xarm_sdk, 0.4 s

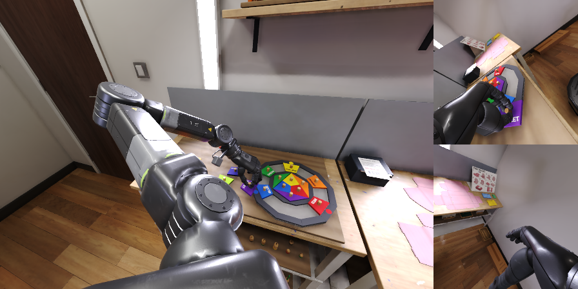R 313 -385 552, 0 0 -100, 100 0 0, 96, tips 15 -12 123, 21 106 124, 4 106 125, -13 107 122, -28 104 102. L 208 476 87, 5 -5 -100, -88 46 -6, 4, tips 15 -37 124, 24 -54 126, 6 -57 125, -10 -40 63, -21 -39 57. Base. Head 79 36. Camera 31 87 582, 12 80 -59, 98 -19 -5
right.set_servo_cartesian([312.8, -385.5, 552.1, 179.8, 0.0, 90.0])
right.set_gripper_position(850)
right.move_thumb(14.9, -12.0, 123.1)
right.move_index(21.1, 105.6, 124.2)
right.move_middle(3.9, 106.3, 125.3)
right.move_ring(-12.6, 106.7, 121.6)
right.move_little(-28.2, 104.3, 102.2)
left.set_servo_cartesian([208.2, 476.5, 86.8, -176.3, -1.2, -117.8])
left.set_gripper_position(38)
left.move_thumb(14.9, -36.6, 124.1)
left.move_index(24.1, -54.3, 126.1)
left.move_middle(6.2, -57.5, 125.1)
left.move_ring(-9.8, -40.4, 63.2)
left.move_little(-21.2, -39.3, 57.3)
base.move(0.0, 0.0, 0.0)
head.move(79.1, 35.6)

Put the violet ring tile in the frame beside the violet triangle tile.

right.set_servo_cartesian([312.9, -385.5, 552.0, 179.8, 0.0, 90.0])
left.set_servo_cartesian([254.6, 437.4, 87.5, -174.9, -1.6, -146.7])
left.set_gripper_position(0)
left.move_thumb(15.7, -40.3, 123.1)
left.move_index(23.5, -51.7, 124.9)
left.move_middle(6.2, -56.1, 124.9)
left.move_ring(-9.9, -40.5, 63.5)
left.move_little(-20.9, -39.2, 57.7)
base.move(0.0, -0.1, 0.0)
